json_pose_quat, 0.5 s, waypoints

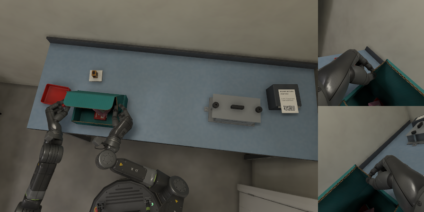R 576 -111 158, 90 25 -34, 30 -95 9, 0, tips 17 43 124, 16 58 125, 7 45 63, -10 43 56, -22 42 51. L 619 98 158, 72 -60 -34, -66 -74 -10, 0, tips 17 -41 124, 16 -55 126, 6 -45 63, -10 -42 56, -22 -42 51. Base. Camera 316 -263 1050, 27 -2 -96, -9 -100 0
{"right": {"position": [0.576, -0.111, 0.158], "rotation": [0.050, -0.805, -0.153, -0.572], "gripper": 0.000, "thumb": [0.017, 0.043, 0.124], "index": [0.016, 0.058, 0.125], "middle": [0.007, 0.045, 0.063], "ring": [-0.010, 0.043, 0.056], "little": [-0.022, 0.042, 0.051]}, "left": {"position": [0.619, 0.098, 0.158], "rotation": [0.164, 0.755, -0.319, 0.548], "gripper": 0.000, "thumb": [0.017, -0.041, 0.124], "index": [0.016, -0.055, 0.126], "middle": [0.006, -0.045, 0.063], "ring": [-0.010, -0.042, 0.056], "little": [-0.022, -0.042, 0.051]}, "base": [0.000, 0.000, 0.000]}

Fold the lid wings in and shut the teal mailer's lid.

{"right": {"position": [0.554, -0.102, 0.115], "rotation": [0.038, -0.754, -0.205, -0.623], "thumb": [0.017, 0.055, 0.119], "index": [0.018, 0.044, 0.120], "little": [-0.021, 0.040, 0.053]}, "left": {"position": [0.596, 0.098, 0.115], "rotation": [0.166, 0.696, -0.356, 0.601], "gripper": 0.001, "thumb": [0.016, -0.053, 0.119], "index": [0.019, -0.038, 0.120], "ring": [-0.010, -0.043, 0.055], "little": [-0.021, -0.041, 0.051]}}
